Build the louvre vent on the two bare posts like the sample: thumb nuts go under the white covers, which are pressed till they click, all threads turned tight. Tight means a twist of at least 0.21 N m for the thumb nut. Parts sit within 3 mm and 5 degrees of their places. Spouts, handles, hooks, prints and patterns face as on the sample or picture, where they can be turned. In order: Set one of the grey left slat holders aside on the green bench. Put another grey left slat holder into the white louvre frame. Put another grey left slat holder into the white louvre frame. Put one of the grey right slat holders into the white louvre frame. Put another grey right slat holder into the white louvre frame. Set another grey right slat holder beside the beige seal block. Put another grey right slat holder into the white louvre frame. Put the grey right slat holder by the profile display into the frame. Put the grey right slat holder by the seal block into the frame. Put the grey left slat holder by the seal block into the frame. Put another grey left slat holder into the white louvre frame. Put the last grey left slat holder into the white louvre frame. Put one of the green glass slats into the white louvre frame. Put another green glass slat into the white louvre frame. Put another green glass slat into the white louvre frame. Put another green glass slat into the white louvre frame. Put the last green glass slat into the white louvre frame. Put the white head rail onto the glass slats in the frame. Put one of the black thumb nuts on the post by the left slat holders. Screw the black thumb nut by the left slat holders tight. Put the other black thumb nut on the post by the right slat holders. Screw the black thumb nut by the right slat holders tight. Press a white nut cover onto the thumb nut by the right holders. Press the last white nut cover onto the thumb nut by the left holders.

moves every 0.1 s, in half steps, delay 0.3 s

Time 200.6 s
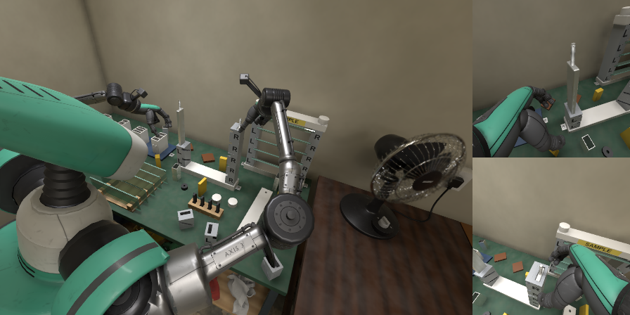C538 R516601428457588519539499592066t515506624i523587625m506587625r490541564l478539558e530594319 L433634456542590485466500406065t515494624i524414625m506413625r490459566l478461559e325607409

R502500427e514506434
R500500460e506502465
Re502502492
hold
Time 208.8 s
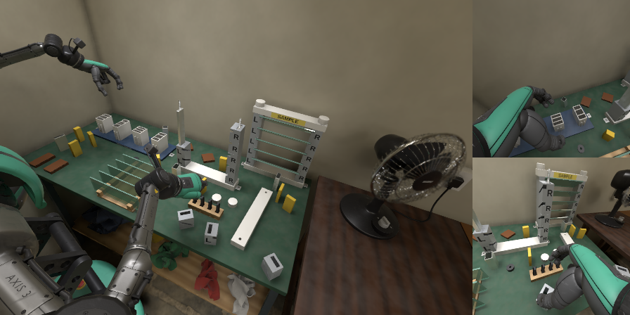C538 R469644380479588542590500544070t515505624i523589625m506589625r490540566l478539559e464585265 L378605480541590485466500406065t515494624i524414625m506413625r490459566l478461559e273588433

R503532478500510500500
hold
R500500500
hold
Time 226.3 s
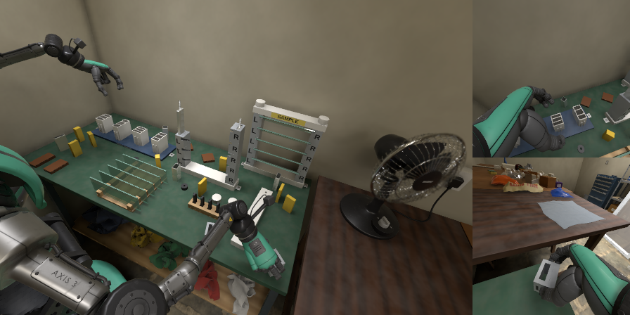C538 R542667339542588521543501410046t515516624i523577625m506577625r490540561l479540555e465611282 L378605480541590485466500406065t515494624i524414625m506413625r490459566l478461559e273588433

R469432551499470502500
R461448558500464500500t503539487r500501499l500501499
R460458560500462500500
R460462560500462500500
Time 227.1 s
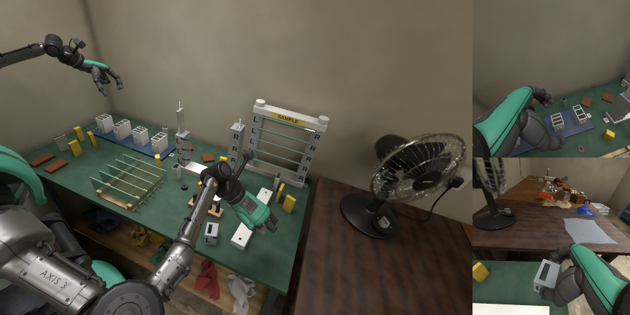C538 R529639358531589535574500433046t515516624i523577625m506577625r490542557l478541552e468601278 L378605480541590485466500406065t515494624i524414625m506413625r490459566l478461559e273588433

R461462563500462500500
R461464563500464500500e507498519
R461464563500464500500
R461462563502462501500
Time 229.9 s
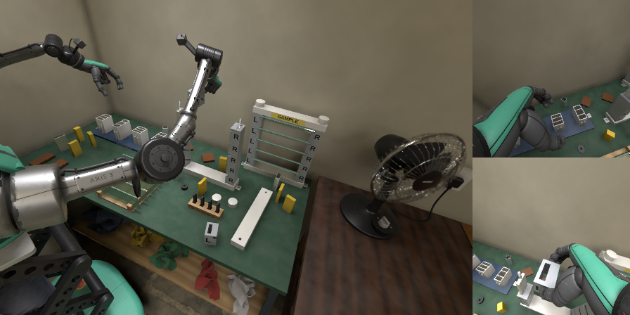C538 R469586452457589518540501592046t515516624i523577625m506577625r489542556l478542551e462586348 L378605480541590485466500406065t515494624i524414625m506413625r490459566l478461559e273587433

hold
hold
R472494510
R444492523
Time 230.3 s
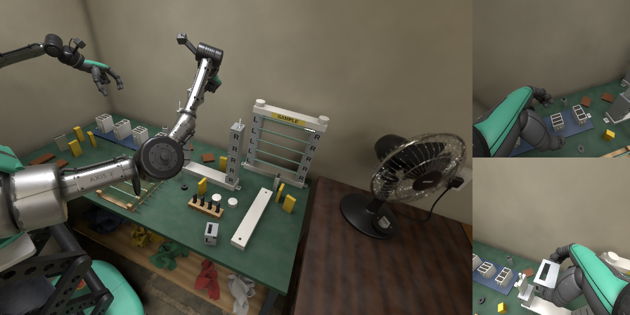C538 R469586452457588519540500592046t515516624i523577625m506577625r489542556l478542551e462585348 L378605480541590485466500406065t515494624i524414625m506413625r490459566l478461559e273587433

R428492529501498503500
R432498527e486500517
R456514516
R482530505
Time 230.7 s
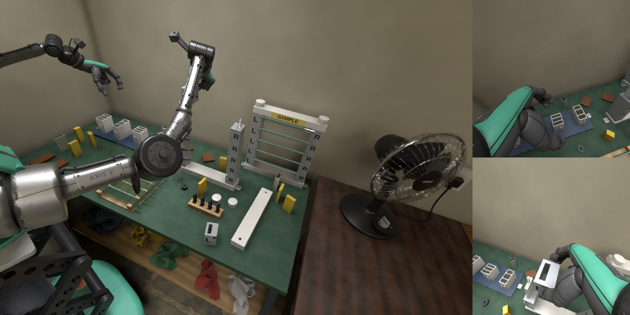C538 R462586455457588519540500592046t515516624i523577625m506577625r489542556l478542551e460586350 L378605480541590485466500406065t515494624i524414625m506413625r490459566l478461559e273587433

R498544499
R501550498
R500542500
R500530500
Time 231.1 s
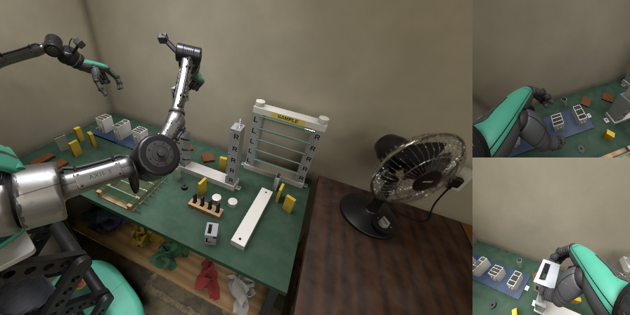C538 R454590458456588518539500592046t515516624i523577625m506577625r489542556l478542551e459588352 L378605480541590485466500406065t515494624i524414625m506413625r490459566l478461559e273587433

R498522499
R499518497
R501510498
hold
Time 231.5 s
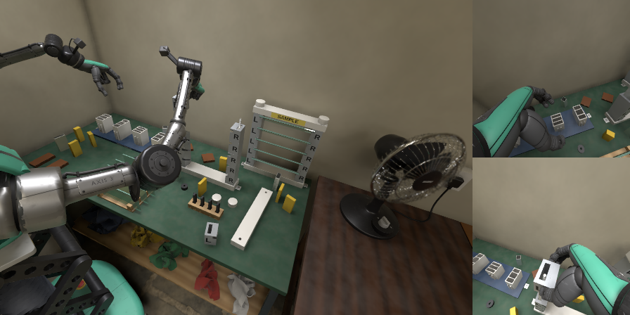C538 R454598458456588518539500592046t515516624i523577625m506577625r489542556l478542551e459593350 L378605480541590485466500406065t515494624i524414625m506413625r490459566l478461559e273587433

hold
hold
R498530499
R500562500
R501584498
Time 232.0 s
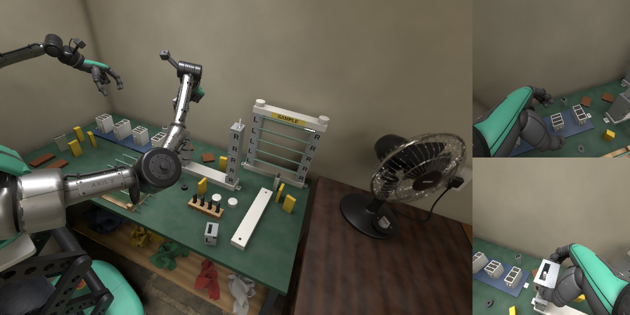C538 R454600458456588519539500592046t515516624i523577625m506577625r489542556l478542551e459595350 L378605480541590485466500406065t515494624i524414625m506413625r490459566l478461559e273587433

R498586499
R498578499e499532483
R498558499
R498538499
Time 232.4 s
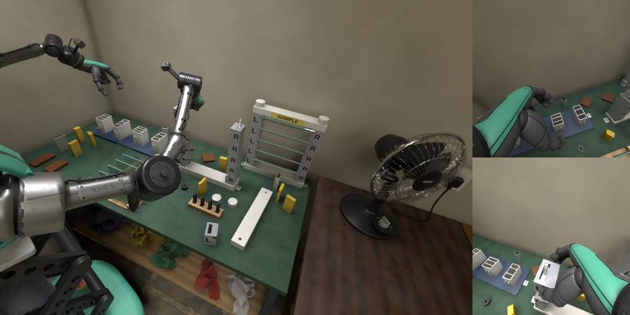C538 R454611458456588518539500592046t515516624i523577625m506577625r489542556l478542551e459601347 L378605480541590485466500406065t515494624i524414625m506413625r490459566l478461559e273587433

R498522499
R498510499
hold
hold
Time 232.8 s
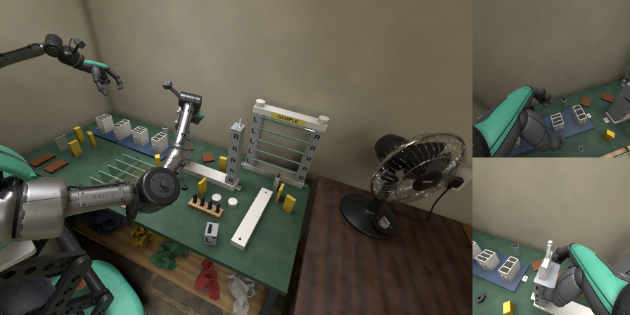C538 R454624458456588519540500592046t515516624i523577625m506577625r489542556l478542551e458606345 L378605480541590485466500406065t515494624i524414625m506413625r490459566l478461559e273587433

R498504499t501521496i500489499m500489498
Rt500500501i500499500m500499500
Rt500499500i500501500m500501500
Rt500499500i499501500m500501500
Rt500499499i500502500m500502500
Rt500498500i500502500m500502500
Rt500491500i500509500m500508500r500500503l501498502
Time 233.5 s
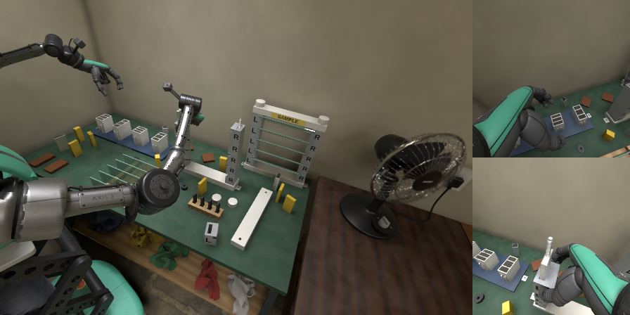C538 R454625458456588519540500592049t515514625i524578625m506578625r489542556l478542551e458607344 L378605480541590485466500406065t515494624i524414625m506413625r490459566l478461559e273587433

R500498500t500490500i500511500m500511500r500499504l500499503
Rt500493500i500508500m500508500r501497504l501498506
Ri500501500m500502500r500499505l500500504
R508482496r500500504l500500502
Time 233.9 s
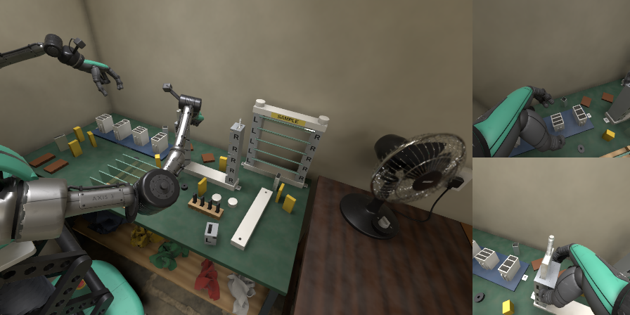C538 R454626458456588519540500592056t515511625i523582625m506582625r490542557l478541551e458607344 L378605480541590485466500406065t515494624i524414625m506413625r490459566l478461559e273587433

R523456491r500500504l500500502
R537444477t500501500r500500502
R546452456500496500500r500500502
R549482434500494500500l501500501
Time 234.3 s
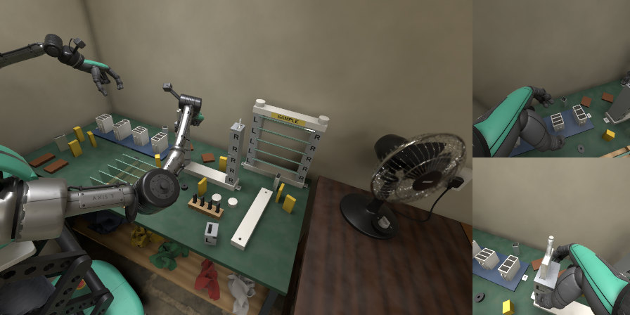C538 R454625458456588519540500592070t515504624i523589626m506589625r490541563l478540556e458606344 L378605480541590485466500406065t515494624i524414625m506413625r490459566l478461559e273587433

R547518418500492500500
R545542410499490502500
R543546409499490502500l500499501
R543546409498490499500
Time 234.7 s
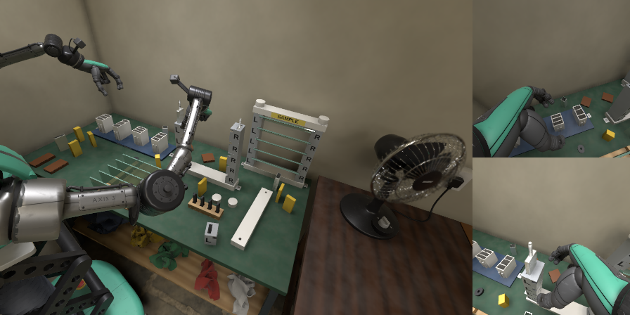C538 R463616449456588518537500593069t515505624i523588626m506589625r490540565l478540558e463604339 L378605480541590485466500406065t515494624i524414625m506413625r490459566l478461559e273587433

R542548408498490499500
R542548408500490500500
R543548409499490502500e506506422
R543546409499490502500
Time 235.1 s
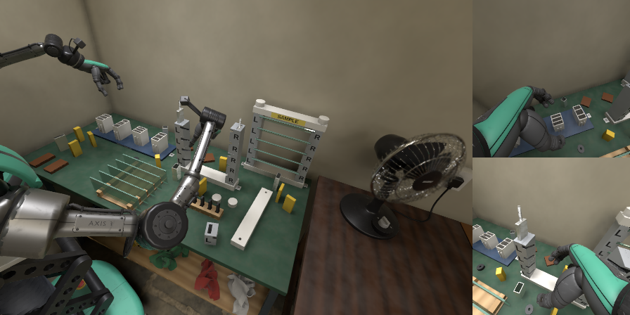C538 R473625430455588515531500595069t515505624i523588626m506589625r490540566l479539559e467610321 L378605480541590485466500406065t515494624i524414625m506413625r490459566l478461559e273587433

R543546409500490500500
R542546411498490499500
R542546410497490501500
R543548409499490502500
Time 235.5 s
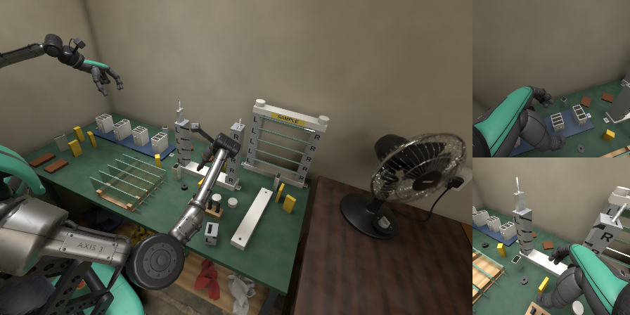C538 R482636410454588512524500597069t515505624i523588626m506589625r490540566l478539559e468613304 L378605480541590485466500406065t515494624i524414625m506413625r490459566l478461559e273588433

R542548408500492500500
R542546408500492500500
R543546409498490499500
R538544417498490499500
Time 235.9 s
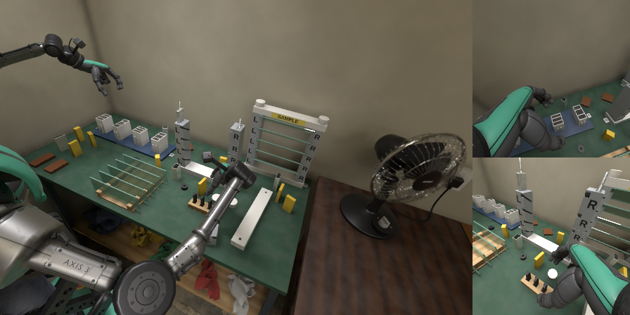C538 R491646390453588508517500598069t515505624i523588626m506589625r490540566l478539559e467613292 L378605480541590485466500406065t515494624i524414625m506413625r490459566l478461559e273588433

R531536432499492502500
R521524454499494502500
R510510478
hold
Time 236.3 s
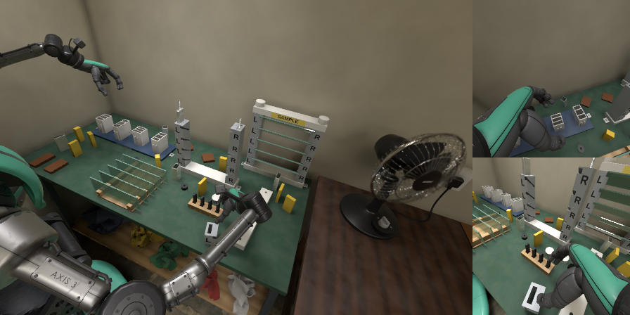C538 R500656371454588505511500599069t515505624i523588626m506589625r490540566l478539559e465612283 L378605480541590485466500406065t515494624i524414625m506413625r490459566l478461559e273588433

hold
hold
hold
R488524504501502498500t500501500i500499500m500499500
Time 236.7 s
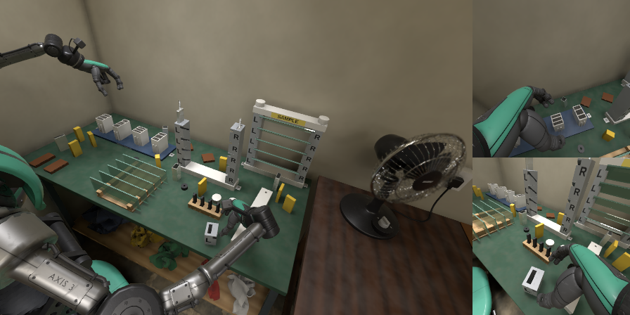C538 R503659365453588504508500600069t515505624i523588626m506589625r490540566l478539559e465612282 L378605480541590485466500406065t515494624i524414625m506413625r490459566l478461559e273588433

R474550507t500505500i500498500m500497500
R470558506t500501500i500499500m500499500e488514490
R472550506t500506500i500497500m500497500
R474546502500502500500t500499500i501500500m500501500
R477540502
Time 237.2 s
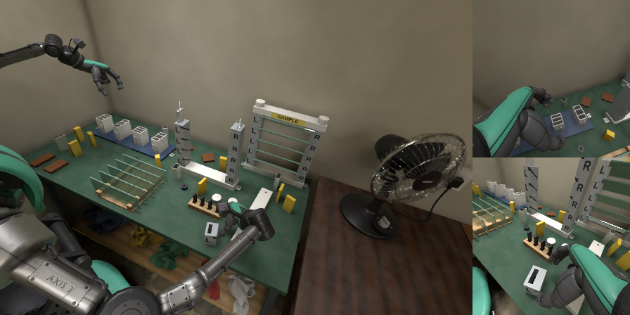C538 R500664366454588505509500600067t515506624i523588626m506588625r490540566l478539559e463613281 L378605480541590485466500406065t515494624i524414625m506413625r490459566l478461559e273588433

R487524501m500501500
Ri500501500
R500500500
hold
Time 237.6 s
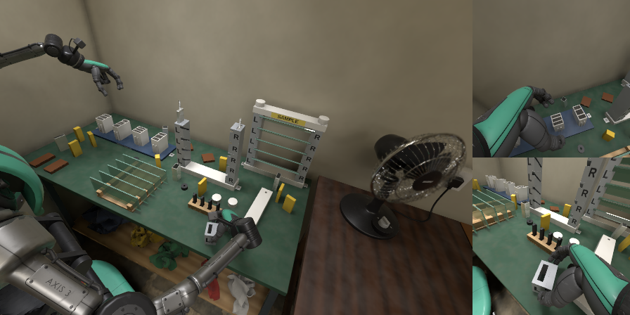C538 R495674367454588505510500599064t515508625i524587626m506587626r490540566l478539559e461616280 L378605480541590485466500406065t515494624i524414625m506413625r490459566l478461559e273588433

Rt500502500i500498500m500497500
Rt500505500i500496500m500495500
Ri500496500m500495500
Rt500504500i500495500m500495500
Rt500504500i500495500m500495500
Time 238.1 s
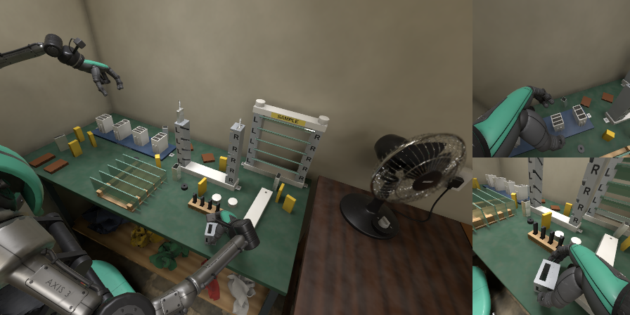C538 R494675367454588505510500599064t515508624i524586626m506586626r490540566l478539559e461617280 L378605480541590485466500406065t515494624i524414625m506413625r490459566l478461559e273588433

Rt500504500i500495500m500495500
Rt500504500i500495500m500495500
Rt500499500i500495500m500499500
Ri500498500
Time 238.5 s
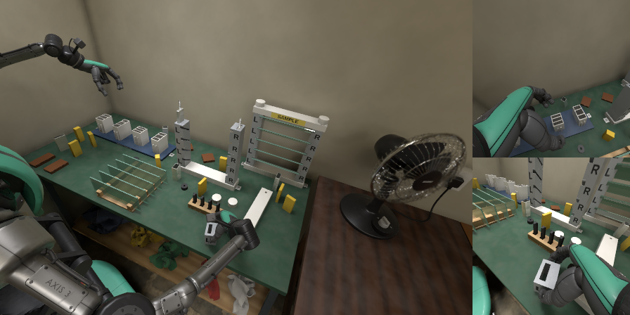C538 R494675367454588505510500599052t515513625i524580626m506579626r490540566l478539559e461617280 L378605480541590485466500406065t515494624i524414625m506413625r490459566l478461559e273588433

Rt500515498i499494499m500493498r500500499l500500499
Rt502531493i498487497m500486495r500500497l501500497
Rt503542488i498481496m500481494
R500492500t504539488r500500497l501501497
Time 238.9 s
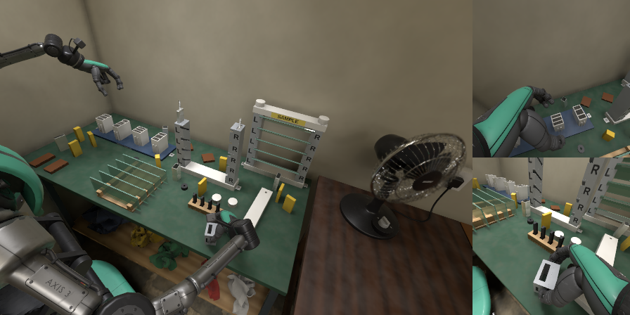C538 R494675367454588505510500599051t515512625i524577626m506578626r490540566l478539559e461617280 L378605480541590485466500406065t515494624i524414625m506413625r490459566l478461559e273588433

R500466500t504540487i498479495m499479493r500500497l501501497
R500436500
R498414503r500500497l500500498
R496406509
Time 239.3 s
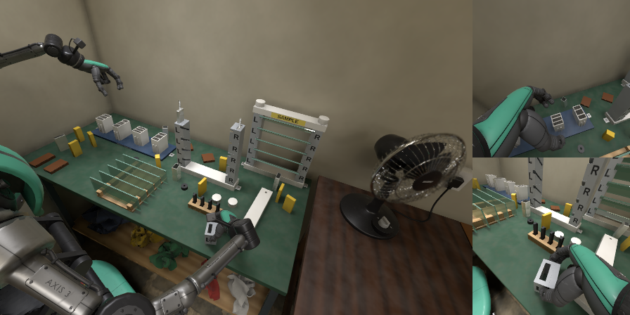C538 R494674367454588505510500599046t515516624i524576625m506577625r490540562l479539556e461616280 L378605480541590485466500406065t515494624i524414625m506413625r490459566l478461559e273588433

R495406523500502500500r500501497l500500498
R489410538502504501500
R482418560502506501500
R478426574500508500500r500501498l500501499e518496538
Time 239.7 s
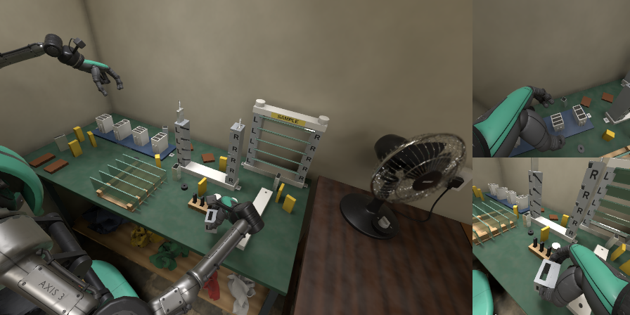C538 R494656368454589505510500599046t515516624i523576625m505577625r490540559l479540553e463610277 L378605480541590485466500406065t515494624i524414625m506413625r490459566l478461559e273588433

R477430583500510500500e517500550
R474432586500510500500e516502559
R473434588502508501500t503540487r499501499l500501499
R474434586502508501500
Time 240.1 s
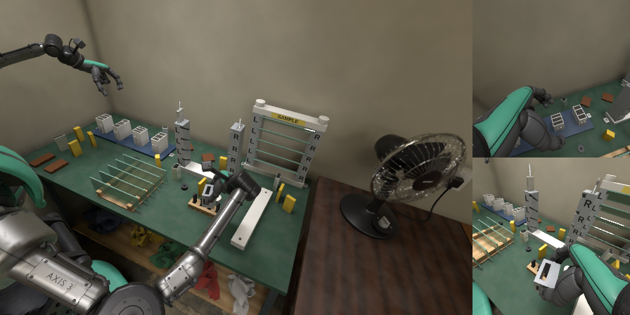C538 R490639381454589507515500599046t515516624i523576625m505577625r490542557l479540552e466608281 L378605480541590485466500406065t515494624i524414625m506413625r490459566l478461559e273588433

R474434586501510498500
R474434586501510498500
R474434586500510500500
R474434586500510500500
